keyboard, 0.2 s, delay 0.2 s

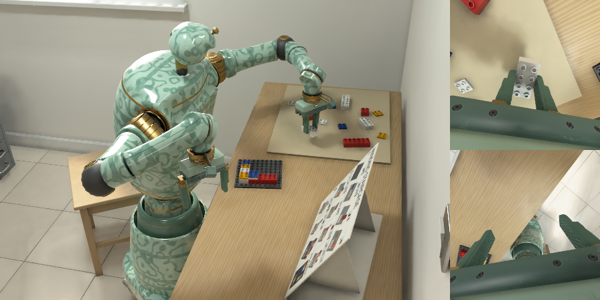R -97 910 1151, 1 100 0, -85 1 -53, 110. L 263 1070 1724, 0 100 1, -85 0 -53, 31. Base. Camera 1144, -3 56 83, 100 5 0

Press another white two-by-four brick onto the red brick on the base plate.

L> a23 r1 s29 q8 x11
